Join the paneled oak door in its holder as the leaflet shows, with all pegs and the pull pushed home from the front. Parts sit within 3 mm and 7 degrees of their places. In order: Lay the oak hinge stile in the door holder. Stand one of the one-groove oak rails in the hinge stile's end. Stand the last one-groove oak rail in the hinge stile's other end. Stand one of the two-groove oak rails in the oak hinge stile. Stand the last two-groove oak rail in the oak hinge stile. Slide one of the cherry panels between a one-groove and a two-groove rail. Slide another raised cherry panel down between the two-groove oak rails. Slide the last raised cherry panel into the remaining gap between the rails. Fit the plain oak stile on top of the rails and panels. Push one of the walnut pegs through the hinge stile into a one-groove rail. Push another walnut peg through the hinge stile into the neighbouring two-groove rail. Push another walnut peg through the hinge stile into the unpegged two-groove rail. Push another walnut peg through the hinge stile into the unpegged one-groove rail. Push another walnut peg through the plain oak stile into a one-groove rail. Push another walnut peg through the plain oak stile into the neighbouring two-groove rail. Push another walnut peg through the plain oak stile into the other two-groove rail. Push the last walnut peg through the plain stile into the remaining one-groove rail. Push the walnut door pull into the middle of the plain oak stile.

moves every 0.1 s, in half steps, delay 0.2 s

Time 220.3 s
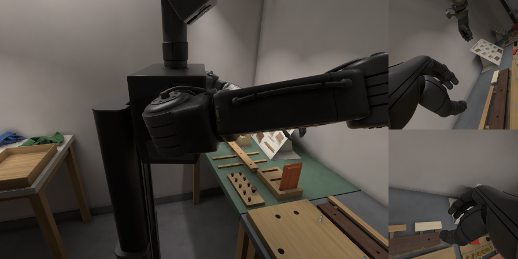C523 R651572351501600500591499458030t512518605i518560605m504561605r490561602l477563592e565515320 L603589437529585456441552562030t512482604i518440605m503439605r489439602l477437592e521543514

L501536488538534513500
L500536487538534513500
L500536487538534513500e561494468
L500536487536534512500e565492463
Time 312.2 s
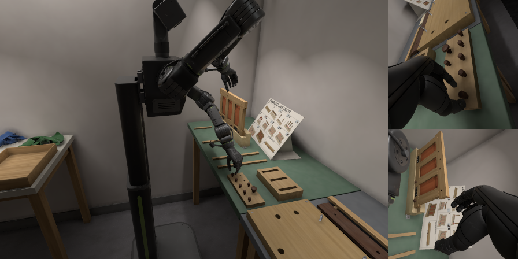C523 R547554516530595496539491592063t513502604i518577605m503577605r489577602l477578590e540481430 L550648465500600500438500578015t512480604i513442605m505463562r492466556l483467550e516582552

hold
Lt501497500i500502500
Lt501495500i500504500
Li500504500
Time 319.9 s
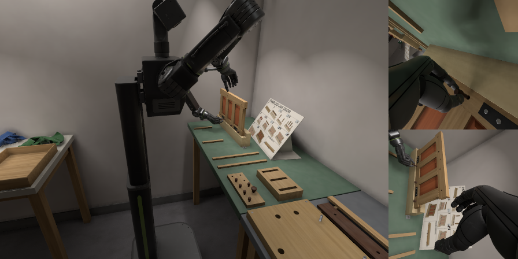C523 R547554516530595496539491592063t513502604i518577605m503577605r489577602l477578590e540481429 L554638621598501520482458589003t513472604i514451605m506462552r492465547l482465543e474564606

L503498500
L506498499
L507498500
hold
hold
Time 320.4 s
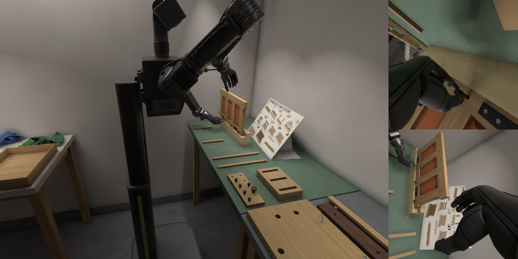C523 R547554516530595496539491592063t513502604i518577605m503577605r489577602l477578590e540481429 L555638621598501520482458589003t513472604i514451605m506462552r492465547l482465543e474564606

L500498497500498500500
hold
hold
hold
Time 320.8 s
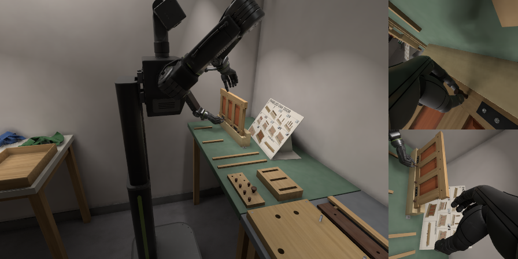C523 R547554516530595496539491592063t513502604i518577605m503577605r489577602l477578590e540481429 L555638621598501521481458589003t513472604i514451605m506462552r492465547l482465543e475565606

L500498497
L504498498
L510498500
L512498501
L513498502
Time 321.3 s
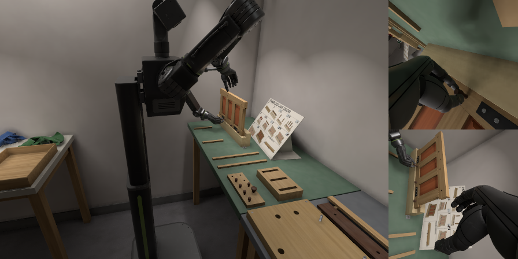C523 R547554516530595496539491592063t513502604i518577605m503577605r489577602l477578590e540481429 L556638622598501521481458589003t513472604i514451605m506462552r492465547l482465543e475565605

L512496501
L513496500
L514496501500498500500
L512498501
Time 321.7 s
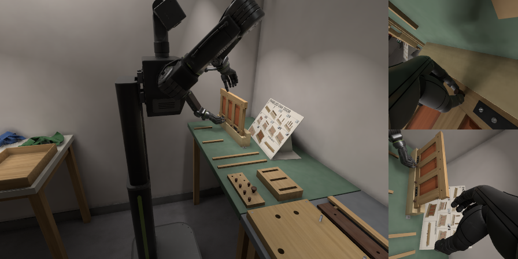C523 R547554516530595496539491592063t513502604i518577605m503577605r489577602l477578590e540481429 L558638622598501521481458589003t513472604i514451605m506462552r492465547l482465543e477566604

hold
L501498498
hold
hold
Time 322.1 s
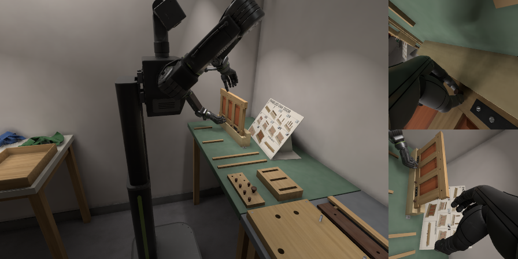C523 R547554516530595496539491592063t513502604i518577605m503577605r489577602l477578590e540481430 L560638623598501522480458589003t513471604i514451605m506462552r492465547l482465543e478566604

Lt501492498i501509497r500499500
L498496499t500497499i500503499
Lt500501500i500499500r500501500
Lt500501500i500499500r500501500
L497498498t500502500i500498500
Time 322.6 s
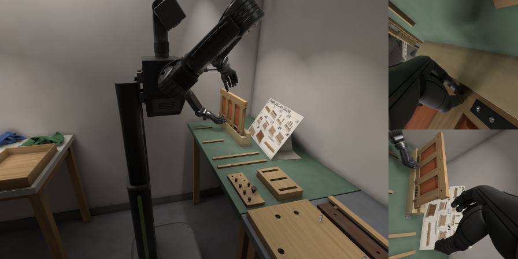C523 R547554516530595496539491592063t513502604i518577605m503577605r489577602l477578590e540481430 L560638623598501522480458589003t513472604i513450605m506462552r492464547l482465543e478566604

Lt500502500i500498500
Lt500506500i500493500m500500501r500500501l500500501
Lt500510500i500489500m500503503r500501503l500501503
Lm500503505
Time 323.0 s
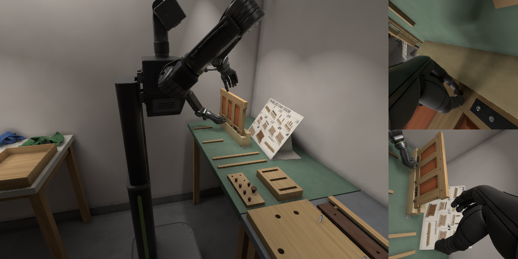C523 R547554516530595496539491592063t513502604i518577605m503577605r489577602l477578590e540481429 L560638623598501522480458589007t513474604i513448605m506462552r492465547l482465543e478566604

Lm500501507r500501506l501501505
Lm500499506l500500503
Lm500499505
Ri499500500m500499500 Lt500501501r500500502l500500501
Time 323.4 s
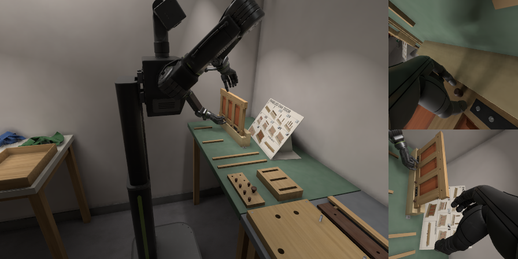C523 R547554516530595496539491592063t513502604i518577605m503577605r489577602l477578590e540481430 L560638623598501522480458589020t513484604i513438605m506464560r492466553l482467547e478566604

Rt500497501i498503501m500490499r500494499l500499501 Ll501501502
Rt500493500i497508500m500473486r501476492l502484503
Rt500490499i496510499m501463467r502460473l505462493 Ll500500501
Rt500491498i496508498m502471461r502464461l506455472 Li499499500l500500501
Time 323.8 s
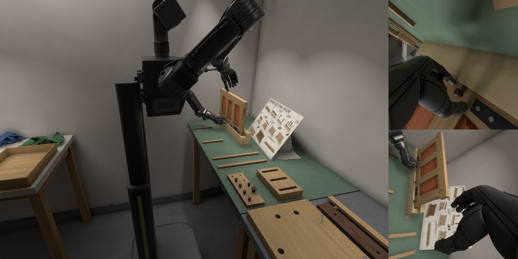C523 R547554516530595496539491592063t512500605i517579606m503571605r489574602l476578591e540481430 L560638623598501522480458589021t513484605i513438605m506464562r492467555l482467549e478566604

Rr502481463l504471458
Lr500500501
Rm500499496l499502486
Rt500499500m500500498r500500497l500501497 Lt499500499
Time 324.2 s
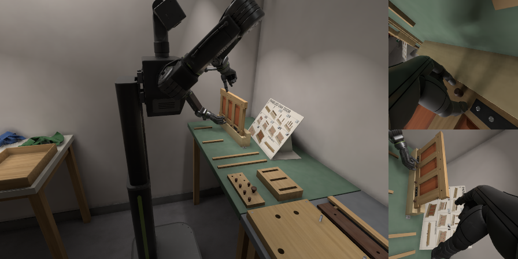C523 R547554516530595496539491592059t513491603i513587604m505537565r491534561l483530560e540481430 L560638623598501522480458589022t513484605i512437605m506464562r492466555l482467550e478566604

Rl500500498
hold
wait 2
R502518491504502505500t500506502i500498501l500501499 L494496495
R505540486510504510500t500513502i500493501 L486496495t500500501
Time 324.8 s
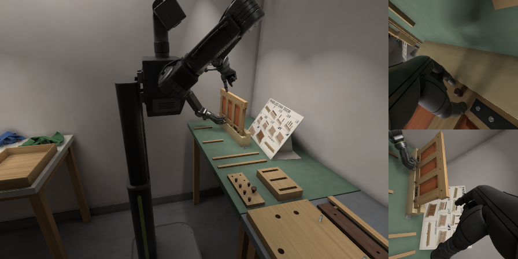C523 R547554516530595496539491592060t512489603i512587604m505537562r492534556l482532551e540481430 L560638623598501522480458589022t512484604i512437605m506464562r492467556l482467550e478566604

R513576475517508518500t500516501i500488501 L474496491
R519604467522512524500i500488500 L458494486
R523624462526514529500t500509500i500490500e571626451 L434482481
R524632461528516533500t500510500i500490500e564644441 L414468478
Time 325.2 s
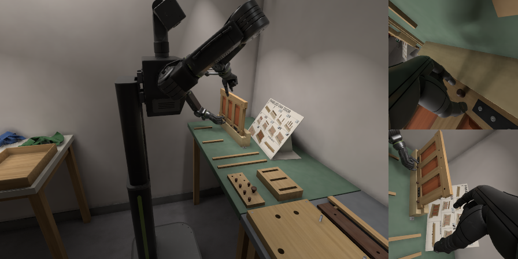C523 R549564514522597502543488589039t513504605i513576606m505537562r492534556l482533550e547490426 L556638622598501522480458589022t512484605i512437605m506464562r492467556l482467550e475565606

R521634461529516534500t500514500i500488500e549654431 L396452472
R521636461529516534500i500489500e532660424 L385440470
R521636458529516531500t500501499i500497499e513658422 L379432468
R520634453526516529500t501513497i502485497m500500498r500500498l500500498 L379432468
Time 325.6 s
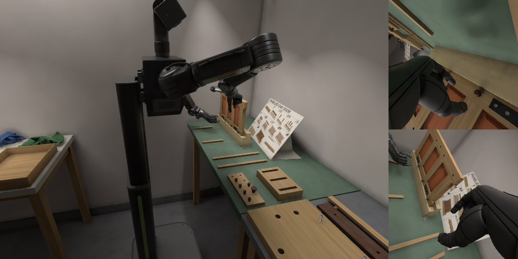C523 R553585509504598517554484583020t513517605i513563606m505537562r492534556l482533550e556514415 L541632618597501523480458588022t512484605i512437605m506464562r492467556l482467550e461554611

R515624439518514523500t500502500i500497500m500500501r500500499l501500500 L396442472
R508610422506510515500t501508499i501491499m500500499l500500499 L420454478
R502594404494508505500t501518495i502482494m500500498r500500498l500500498 L451470486
R494582391486506499500t500498501i499503501m500500501r500500501l500500501
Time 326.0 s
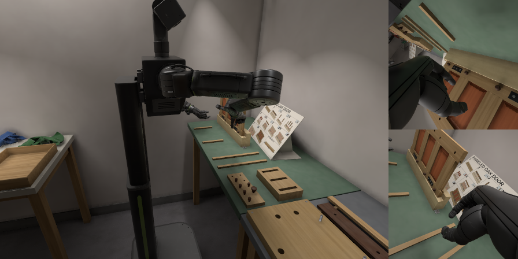C523 R555606501491596528563483576010t513523604i513555605m505536562r492534555l482533550e554535403 L524622614597501523480458589022t512484605i512437605m506464562r492467556l482467550e446543613

R489574384479504494500m500500501l500500501
R488572382478504493500t499488503e444532424
R489570380476502492500e437534423
R488570379478502493500e430536426
